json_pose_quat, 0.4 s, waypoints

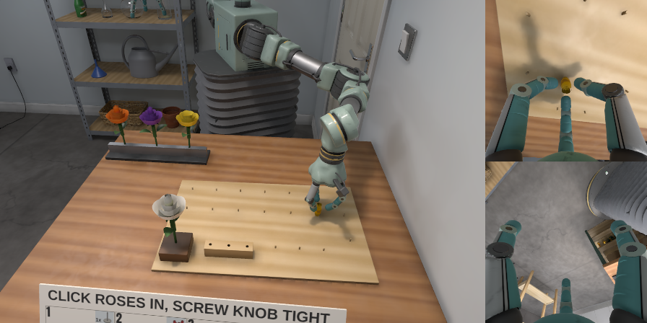R 348 -399 344, 0 0 -100, 0 100 0, 142, tips 0 -82 147, 71 41 147, -71 41 147. L 70 754 54, 6 0 -100, 94 34 5, 30, tips 0 23 146, 20 -12 146, -20 -12 146. Base. Camera 492 1307 672, -28 -76 -58, -94 34 0
{"right": {"position": [0.348, -0.399, 0.344], "rotation": [0.001, 0.000, -1.000, -0.001], "gripper": 0.142, "thumb": [0.000, -0.082, 0.147], "index": [0.071, 0.041, 0.147], "middle": [-0.071, 0.041, 0.147]}, "left": {"position": [0.070, 0.754, 0.054], "rotation": [0.024, 0.575, 0.818, 0.015], "gripper": 0.030, "thumb": [0.000, 0.023, 0.146], "index": [0.020, -0.012, 0.146], "middle": [-0.020, -0.012, 0.146]}, "base": [0.000, 0.000, 0.000]}

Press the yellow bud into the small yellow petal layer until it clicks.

{"right": {"position": [0.348, -0.399, 0.343], "rotation": [0.000, 0.000, -1.000, -0.001]}, "left": {"position": [0.070, 0.754, 0.052], "rotation": [0.022, 0.580, 0.814, 0.015], "gripper": 0.023, "thumb": [0.000, 0.019, 0.146], "index": [0.016, -0.010, 0.146], "middle": [-0.017, -0.010, 0.146]}, "base": [0.000, 0.000, -0.001]}
